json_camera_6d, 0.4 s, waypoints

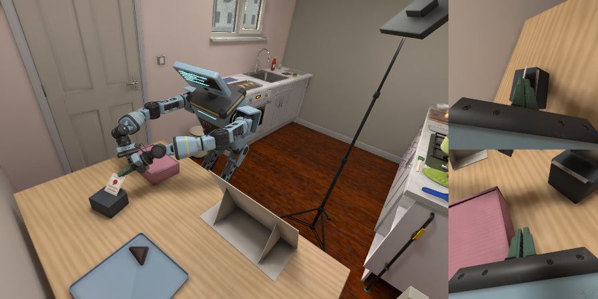R -499 94 1217, 39 92 -4, -75 29 -59, 3. L -490 119 1043, -84 54 -10, 16 42 89, 0. Base. Camera 850, 10 -84 -54
{"right": {"position": [-0.499, 0.094, 1.217], "rotation": [0.533, -0.264, -0.804, -0.751, 0.290, -0.593], "gripper": 0.003}, "left": {"position": [-0.490, 0.119, 1.043], "rotation": [-0.520, -0.730, 0.444, 0.165, 0.424, 0.891], "gripper": 0.000}, "base": [0.000, 0.000, 0.000]}

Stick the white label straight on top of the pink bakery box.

{"right": {"position": [-0.499, 0.094, 1.217], "rotation": [0.532, -0.264, -0.804, -0.752, 0.290, -0.593], "gripper": 0.007}, "left": {"position": [-0.487, 0.103, 1.033], "rotation": [-0.521, -0.730, 0.443, 0.164, 0.423, 0.891], "gripper": 0.000}, "base": [0.000, 0.000, 0.000]}
